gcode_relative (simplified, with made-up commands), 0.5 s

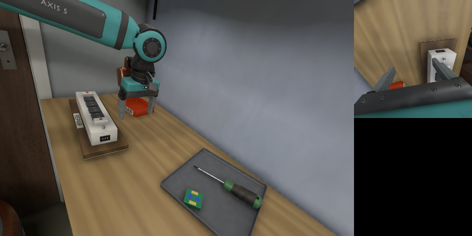R 695 51 134, -4 11 -99, -95 -32 0, 96. Camera 584 -435 389, 43 78 -45, 90 -39 19

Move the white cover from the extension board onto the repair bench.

G91 G1 X-76.1 Y88.7 Z-0.8 A-4.0 B-1.3 C-3.6 S96.2
